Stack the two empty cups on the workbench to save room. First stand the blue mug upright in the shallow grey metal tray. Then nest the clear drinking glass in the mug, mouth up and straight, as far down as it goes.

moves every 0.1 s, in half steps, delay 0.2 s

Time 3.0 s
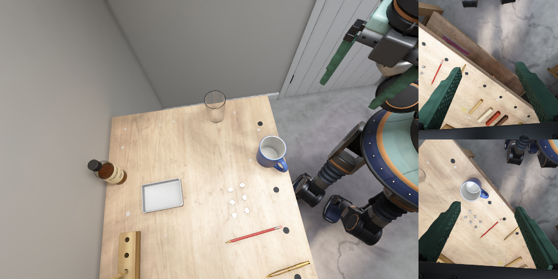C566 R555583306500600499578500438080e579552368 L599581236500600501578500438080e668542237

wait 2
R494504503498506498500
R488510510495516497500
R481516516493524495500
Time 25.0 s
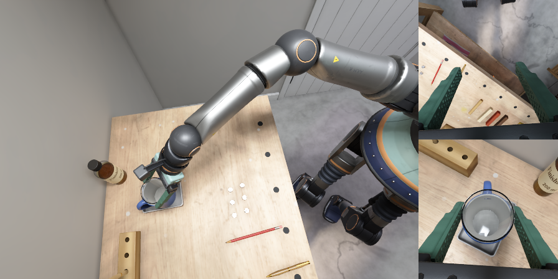C566 R446645272447578466448501585079e535582332 L599581236500600501578500438080e668542237

R500496500
R500484500502500498500
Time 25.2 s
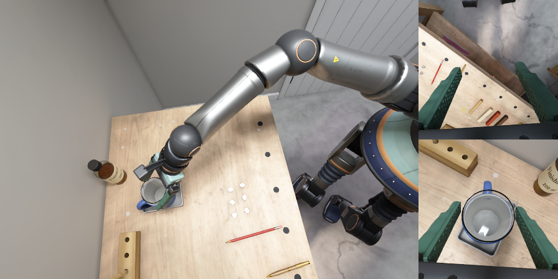C566 R446645272447578466448501585080e535582332 L599581236500600501578500438080e668542237

R502466502
R509440504
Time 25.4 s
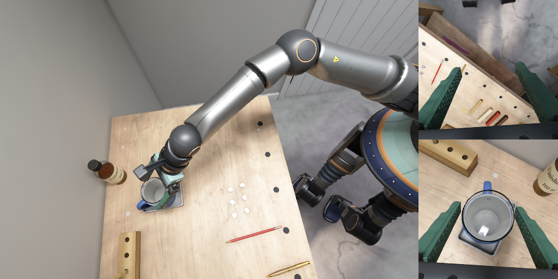C566 R446644272447578467448501585080e536582332 L599581236500600501578500438080e668542237

R521420513
R543424523
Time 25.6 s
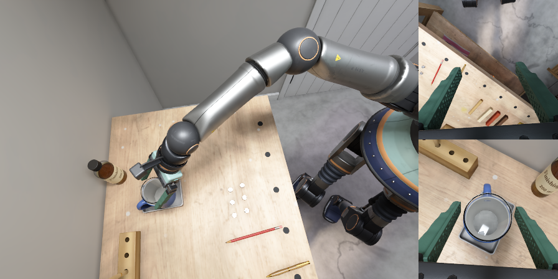C566 R447638272448578467448501585080e537580333 L599581236500600501578500438080e668542237

R557440532
R552460529
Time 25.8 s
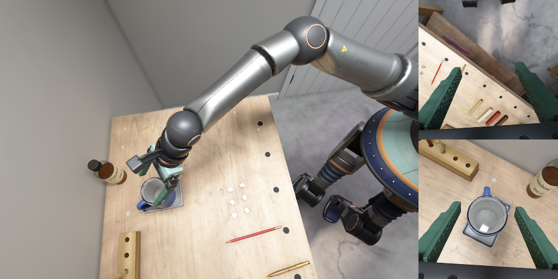C566 R451629274447578467448501585080e539575338 L599581235500600501578500438080e668542237

R538476519502502500500
R518492509
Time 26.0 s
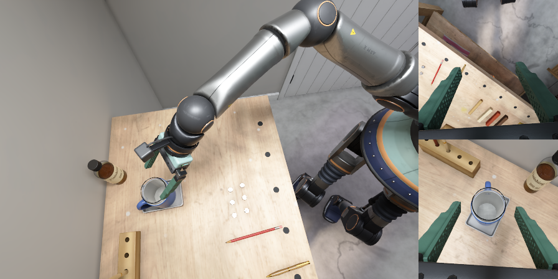C566 R457624277447578467448501585080e543571344 L600581236500600501578500438080e668542237

R505498503500500500500
hold
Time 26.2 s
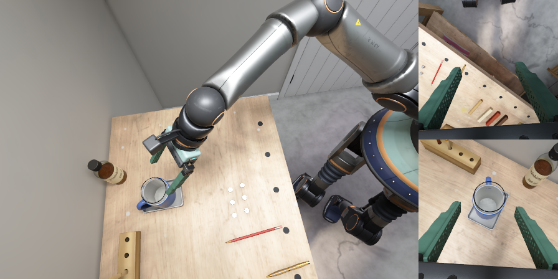C566 R459623279447578468448500586080e544570346 L599581236500600501578500438080e668542237

hold
hold
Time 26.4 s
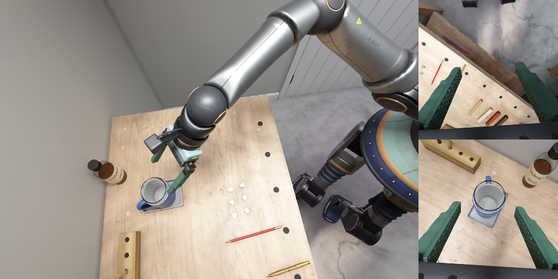C566 R459623279447578467448500585080e544570347 L599581236500600501578500438080e668542237

hold
hold
